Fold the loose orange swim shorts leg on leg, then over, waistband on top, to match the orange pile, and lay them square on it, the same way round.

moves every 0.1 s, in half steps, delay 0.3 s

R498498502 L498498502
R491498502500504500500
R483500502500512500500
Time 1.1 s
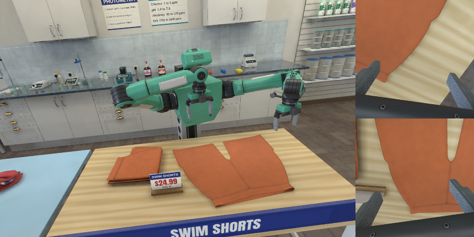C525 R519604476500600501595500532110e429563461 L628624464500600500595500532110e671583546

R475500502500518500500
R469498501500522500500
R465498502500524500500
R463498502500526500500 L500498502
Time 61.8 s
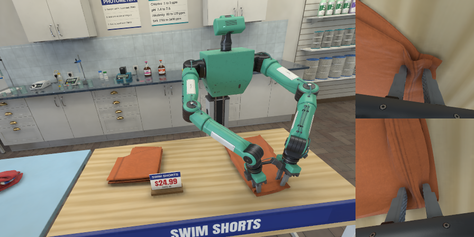C525 R581679418520598504517500402026e509598482 L610678424480598496517499401026e670592499

R496506509 L499506512
R496506509500500500491 L499506512502500500492
R497506512500500500491 L499506512502500500492
R496508509502500500494 L500508510500500500495
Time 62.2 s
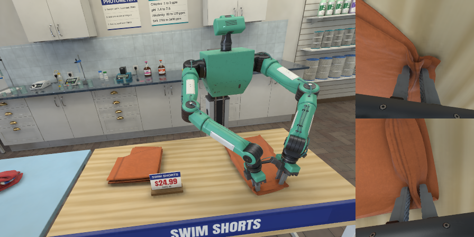C525 R581679419521598503517500402017e508598482 L609678425480598496517499401017e671592500

R496508507502500500494 L500508508500500500495
R497506505502500502494 L501506506
hold
L501508504502500498500
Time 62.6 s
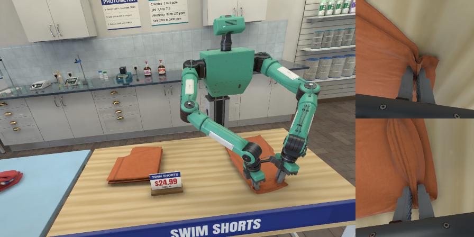C525 R580679420521598503517499402011e506598482 L609678426479598495517499401007e672592500

R497506503500502500500
hold
R497508503500500500500
hold
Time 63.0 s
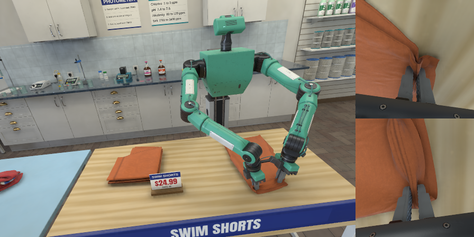C525 R580679420520598504518500402011e507598482 L609678426479598495517499401007e672592500

hold
R496498507 L500498508
R495488513 L499490514
R494478515 L498480516
R496468516 L498470516502498500500
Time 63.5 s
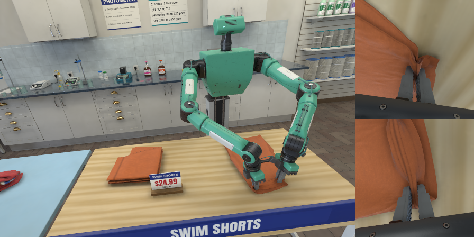C525 R581679420521598503517499401011e506598482 L609678426479598496517499401007e672592500

R496464516 L498464516
R498466516502500500500 L498466516
R499472514 L499472514
R497476512 L499478512
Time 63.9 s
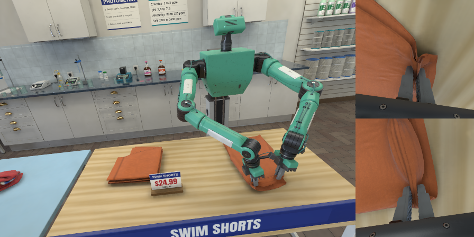C525 R580674423521598503517500401011e502596482 L609674429479598497518500402007e675590500

R498486508 L500486508
hold
hold
hold
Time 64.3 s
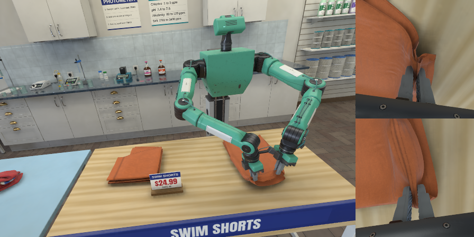C525 R579669425521598504517500401011e499593482 L608669431479598497517500402007e678587501

L500498502
R499496506 L499496504
R497488514 L497488514
R495478523 L497478524
R494472534 L494470534e516480502
R493468539 L495466538e518476502
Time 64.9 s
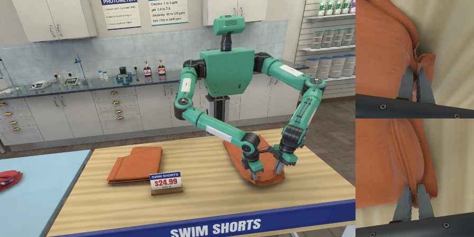C525 R579669426521598504517501401011e498593482 L608668432479598497517501402007e678587501

R492462543 L492462543
R494460546 L494460546
R493458548 L491458549
R492458552 L493456550
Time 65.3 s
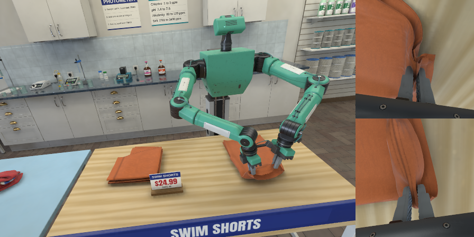C525 R578664432520598504517500401011e492591483 L607663438480598497517500402007e683582502

R492456552 L490456551
R492456552 L490456551502500500500e517474506
R493458550 L491456549
R491460547 L493458548
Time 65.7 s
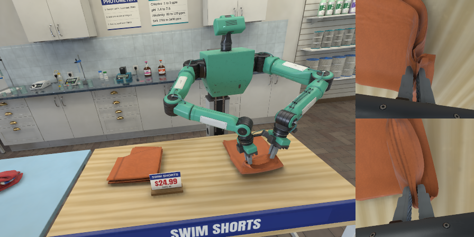C525 R577655441520598504517500401011e484587484 L606655447480598496517500402007e689577504

R494462544 L492462543
R495464540 L493464539
R494470536 L494468534
R495476530 L495474530
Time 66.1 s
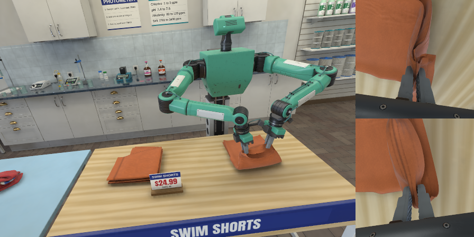C525 R575647452520598504517500401011e478583485 L604646457480598497518501402007e693572506

R498486518 L496486519
hold
R500498502
hold
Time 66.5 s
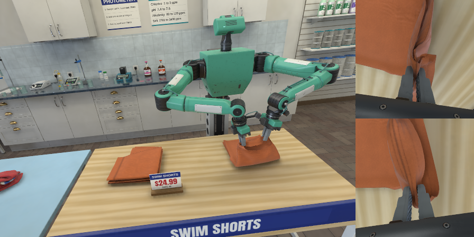C525 R574640459520598504517500402011e474580487 L603640464480598497517501402007e696569507

hold
hold
hold
hold
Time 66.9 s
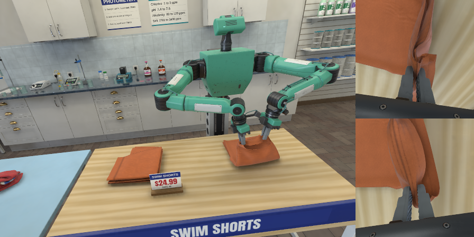C525 R573640460520598504517501402011e474580487 L602639465480598497517501402007e696569507

B495500500
B482499500
B466498500
B454497499
B449497499
B451498499
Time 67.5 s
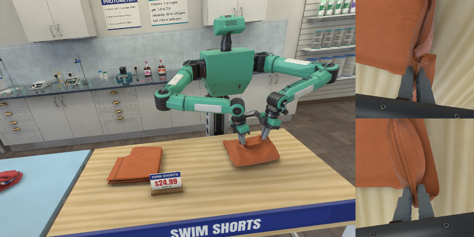C525 R573641461520598505517501402011e474580490 L602640467479598498517502402007e695569510

B461498500
L504504493 B477499500
hold
hold
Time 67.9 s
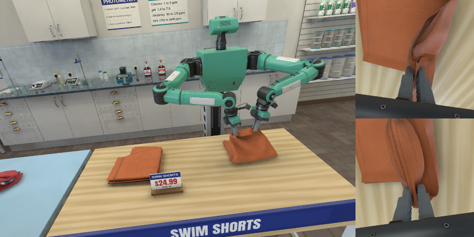C525 R569639483520598504517500401011e470580510 L598638489480598497517500401007e692569530

hold
hold
hold
hold
